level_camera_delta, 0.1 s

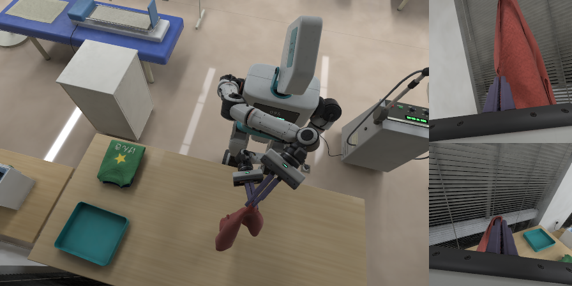R 124 726 168, -66 34 -67, -71 0 70, 3. L 184 986 218, 10 -26 -96, -99 7 -12, 3. Base. Camera 2100, 2 89 46, 100 -2 0

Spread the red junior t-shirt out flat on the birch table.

R500500500500500500502 L500504500500500500497
